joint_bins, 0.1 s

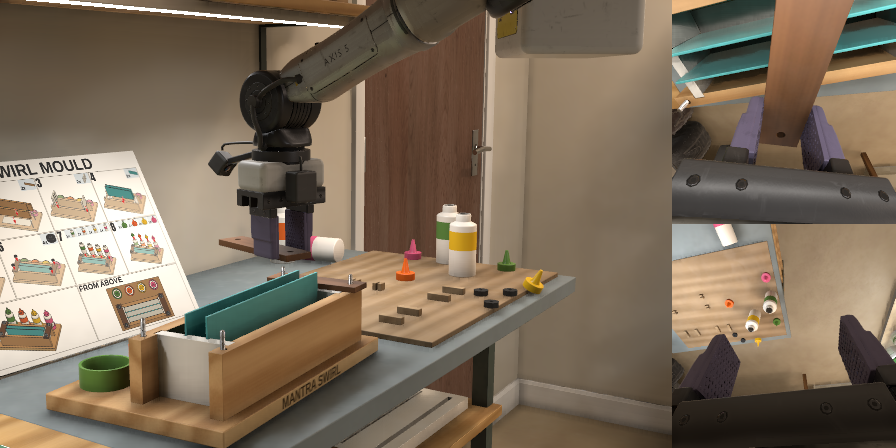R joints 32 131 -38 130 118 -70 40, 250 -500 516, 0 0 -100, -49 -87 0, 94. L joints 62 72 -93 106 72 -65 -8, 413 423 187, 0 0 -100, -72 -69 0, 37. Torso joints 740. Base. Camera 307 1485 388, 4 -99 -16, -100 -4 0

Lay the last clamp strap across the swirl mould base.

128 128 128 128 128 128 128 255 129 128 132 111 138 126 123 77 128 128 128 128
